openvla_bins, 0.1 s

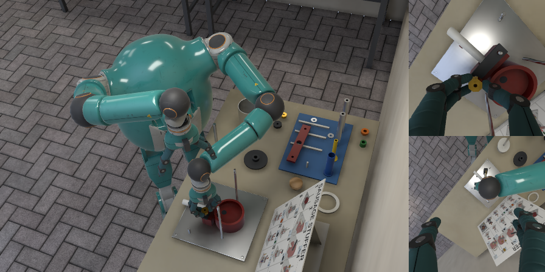R -48 71 1264, 9 63 77, 92 -35 18, 126, tips 0 -75 146, 12 74 147, -12 74 147. L 4 251 1574, 9 64 77, 96 -25 11, 15, tips 0 16 145, 12 -16 146, -12 -16 146. Base. Camera 1463, -10 -63 -77

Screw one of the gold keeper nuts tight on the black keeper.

128 128 128 128 128 128 255 128 128 128 128 128 128 128 128 128 128 129 129 128 128 128 1 128 128 128 128 128 128 128 128 128 128 128 128
